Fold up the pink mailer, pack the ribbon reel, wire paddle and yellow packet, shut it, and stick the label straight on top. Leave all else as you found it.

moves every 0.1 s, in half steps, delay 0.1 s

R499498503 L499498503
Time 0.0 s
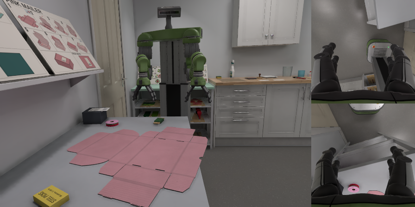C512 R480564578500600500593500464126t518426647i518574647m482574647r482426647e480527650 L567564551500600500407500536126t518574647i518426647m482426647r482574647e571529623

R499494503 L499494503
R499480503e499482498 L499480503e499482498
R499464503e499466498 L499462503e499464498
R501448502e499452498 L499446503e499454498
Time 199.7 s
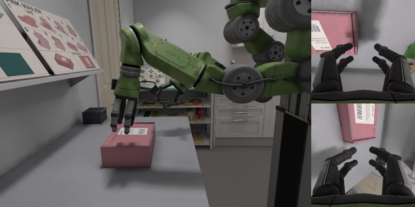C512 R508546464428569495431428503030t518477647i518523647m482523647r482477646e622539472 L477547390480598501496500400051t519534647i518467647m482467646r482534646e559516377

hold
hold
hold
hold
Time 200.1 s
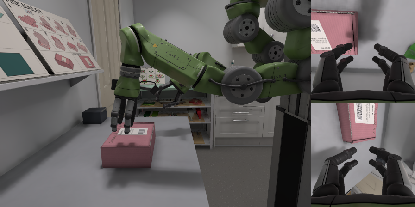C512 R508546464428569495431428503030t518477647i518523647m482523647r482477646e622539472 L477547390480598501496500400051t519534647i518467647m482467646r482534646e559517377

hold
hold
hold
hold
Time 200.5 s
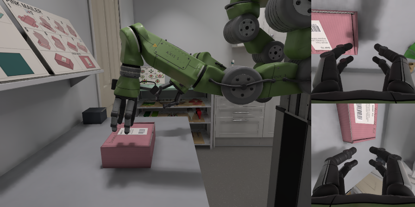C512 R508546464428569495431428503030t518477647i518523647m482523647r482477646e622539472 L477547390480598501496500400051t519534647i518467647m482467646r482534646e559517377

done
